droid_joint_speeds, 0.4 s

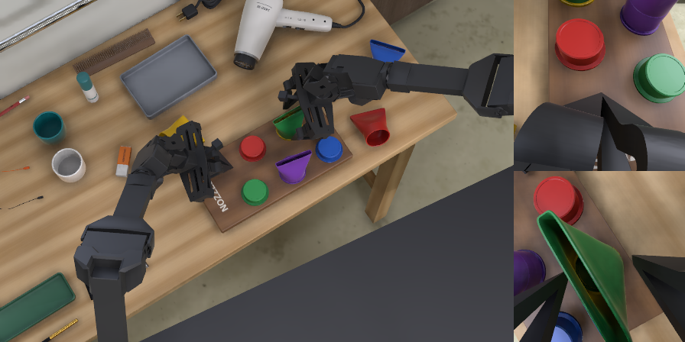R joints 45 43 72 16 48 138, 444 -27 42, 8 36 -93, 98 -21 0, 66. L joints 30 35 97 49 48 72, 419 129 26, -12 -57 -81, -97 23 -2, 0. Camera -127 276 1596, 31 -12 -94, -43 -90 -3

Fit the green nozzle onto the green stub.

[0.00, 0.03, 0.01, 0.01, -0.04, -0.01, 0.01, 0.00, 0.00, 0.00, 0.00, 0.00, 0.00, 1.00]
